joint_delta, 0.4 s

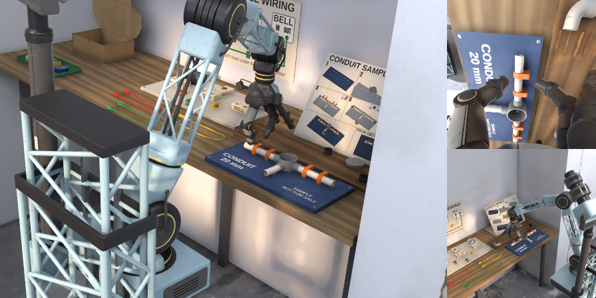R joints 4 20 25 101 -9 62 22, 653 167 75, -2 0 -100, 100 3 -2, 48, tips 0 -36 176, 30 122 160, 0 35 177, -30 122 159. Torso joints 296. Base. Camera -760 -1022 896, 66 62 -43, 71 -71 5

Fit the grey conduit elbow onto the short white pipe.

R495487497514506458532493t500504500i500502498m500496500r500503498 B500500500
